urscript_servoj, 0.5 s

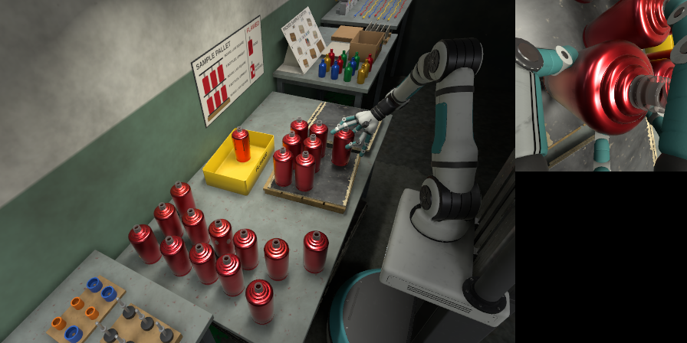R joints 65 31 109 54 60 -41, 429 -371 201, 61 35 -71, 49 -87 -1, 76, tips 0 -48 146, 89 -29 145, 28 39 146, -23 34 146, -96 -31 142. Torso joints 590. Base. Camera 208 711 1040, 39 -62 -69, -88 -47 -8
servoj([1.1337, 0.5348, 1.8983, 0.9506, 1.0495, -0.7188])
rq_move(133)
set_thumb([0.000, -0.048, 0.146])
set_index([0.089, -0.029, 0.145])
set_middle([0.028, 0.039, 0.146])
set_ring([-0.023, 0.034, 0.146])
set_little([-0.096, -0.031, 0.142])
set_torso([0.590])
set_base([0.000, 0.000, 0.0000])

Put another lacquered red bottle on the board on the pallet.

servoj([1.1351, 0.6680, 1.7409, 0.9836, 1.0090, -0.6579])
rq_move(157)
set_thumb([0.000, -0.016, 0.133])
set_middle([0.009, 0.013, 0.135])
set_ring([-0.004, 0.009, 0.132])
set_little([-0.096, -0.031, 0.143])
